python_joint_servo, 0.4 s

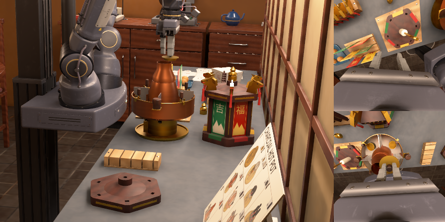R joints -15 26 36 100 -29 77 62, 351 -1 327, 1 0 -100, -1 -100 0, 17. L joints 25 -5 -7 116 -21 60 -47, 285 409 261, 0 0 -100, -41 -91 0, 44. Torso joints 529. Base. Camera 560 -1842 651, -11 95 -28, 99 13 4
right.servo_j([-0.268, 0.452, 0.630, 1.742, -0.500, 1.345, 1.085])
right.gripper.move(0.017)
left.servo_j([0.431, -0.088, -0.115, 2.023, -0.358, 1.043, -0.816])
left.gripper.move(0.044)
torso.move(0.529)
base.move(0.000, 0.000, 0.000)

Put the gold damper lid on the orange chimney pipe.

right.servo_j([-0.389, 0.521, 0.632, 1.736, -0.505, 1.320, 1.221])
right.gripper.move(0.011)
left.servo_j([0.431, -0.088, -0.116, 2.023, -0.357, 1.043, -0.817])
